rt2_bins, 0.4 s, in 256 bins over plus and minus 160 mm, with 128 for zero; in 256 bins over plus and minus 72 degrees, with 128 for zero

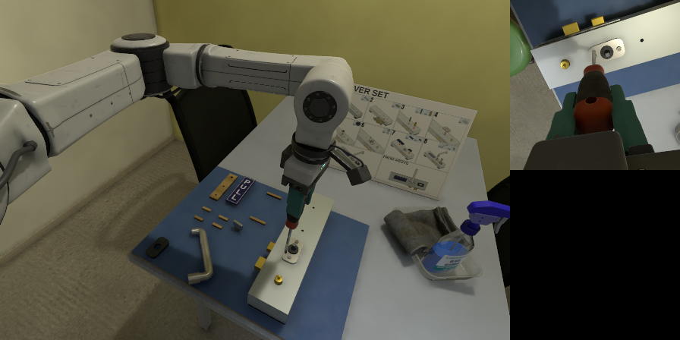R 531 -395 1016, 0 0 -100, 80 -60 0, 32. Base. Camera 165 -265 1415, 76 -8 -65, -5 -100 6

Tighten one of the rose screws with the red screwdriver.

0 127 128 122 128 128 128 194 128 128 128
